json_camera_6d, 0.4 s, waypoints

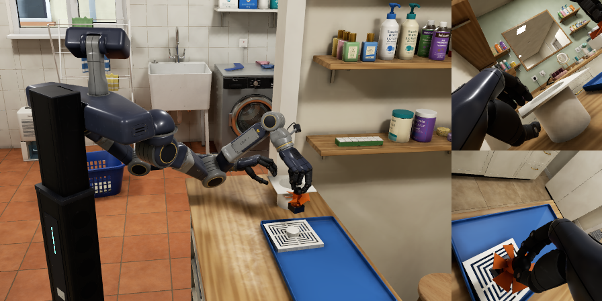R 241 124 1459, -3 93 36, 71 27 -65, 16, tips 16 28 125, 24 59 125, 6 61 126, -10 43 56, -22 41 51. L 171 106 1728, 77 64 -3, -56 69 46, 35, tips 15 -22 124, 21 -72 126, 4 -72 126, -12 -73 122, -27 -75 109. Base. Camera 815, 2 -93 -37
{"right": {"position": [0.241, 0.124, 1.459], "rotation": [0.705, -0.234, 0.669, 0.708, 0.270, -0.652], "gripper": 0.016, "thumb": [0.016, 0.028, 0.125], "index": [0.024, 0.059, 0.125], "middle": [0.006, 0.061, 0.126], "ring": [-0.010, 0.043, 0.056], "little": [-0.022, 0.041, 0.051]}, "left": {"position": [0.171, 0.106, 1.728], "rotation": [-0.314, 0.338, -0.887, -0.561, 0.688, 0.461], "gripper": 0.035, "thumb": [0.015, -0.022, 0.124], "index": [0.021, -0.072, 0.126], "middle": [0.004, -0.072, 0.126], "ring": [-0.012, -0.073, 0.122], "little": [-0.027, -0.075, 0.109]}, "base": [0.000, 0.000, 0.000]}

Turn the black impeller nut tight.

{"right": {"position": [0.245, 0.085, 1.520], "rotation": [0.321, -0.331, 0.887, 0.947, 0.136, -0.291], "gripper": 0.002, "thumb": [0.016, 0.048, 0.119], "index": [0.022, 0.050, 0.122], "middle": [0.006, 0.050, 0.121], "ring": [-0.010, 0.043, 0.056], "little": [-0.021, 0.041, 0.051]}, "left": {"position": [0.170, 0.106, 1.728], "rotation": [-0.313, 0.338, -0.888, -0.561, 0.689, 0.460], "gripper": 0.035, "thumb": [0.015, -0.022, 0.124], "index": [0.021, -0.072, 0.126], "middle": [0.004, -0.073, 0.126], "ring": [-0.012, -0.073, 0.122], "little": [-0.027, -0.074, 0.109]}, "base": [0.000, 0.000, 0.000]}
